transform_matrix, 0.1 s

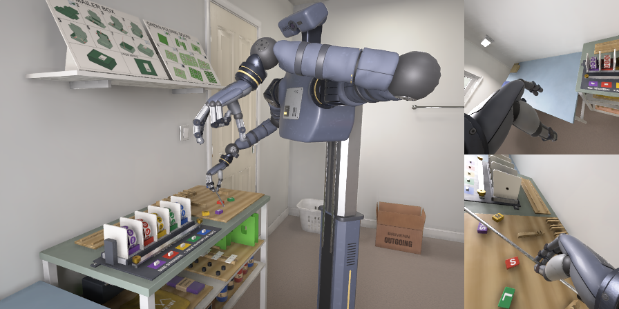R 308 -438 70, 2 18 -98, 100 5 2, 3, tips 16 37 125, 22 57 126, 4 54 126, -13 51 122, -28 53 109. L 482 327 415, 0 0 -100, -100 0 0, 90, tips 15 6 124, 24 -99 125, 7 -99 125, -10 -40 66, -21 -39 60. Base. Camera 678 1040 492, -29 -94 -16, -95 30 0
right matrix: -0.056 0.998 0.015 0.308 0.983 0.053 0.176 -0.438 0.175 0.025 -0.984 0.070; gripper: 0.003; thumb: 0.016 0.037 0.125; index: 0.022 0.057 0.126; middle: 0.004 0.054 0.126; ring: -0.013 0.051 0.122; little: -0.028 0.053 0.109
left matrix: -0.004 -1.000 -0.003 0.482 -1.000 0.004 0.000 0.327 0.000 0.003 -1.000 0.415; gripper: 0.090; thumb: 0.015 0.006 0.124; index: 0.024 -0.099 0.125; middle: 0.007 -0.099 0.125; ring: -0.010 -0.040 0.066; little: -0.021 -0.039 0.060
base: 0.000 0.000 0.000

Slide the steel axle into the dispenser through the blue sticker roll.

right matrix: 0.149 0.987 0.052 0.301 0.973 -0.156 0.169 -0.438 0.175 0.025 -0.984 0.071; gripper: 0.000; thumb: 0.016 0.048 0.121; index: 0.021 0.051 0.125; middle: 0.004 0.051 0.125; ring: -0.012 0.051 0.122; little: -0.028 0.054 0.109
left matrix: -0.004 -1.000 -0.001 0.481 -1.000 0.004 0.000 0.328 0.000 0.001 -1.000 0.415; ring: -0.010 -0.041 0.065; little: -0.021 -0.039 0.059
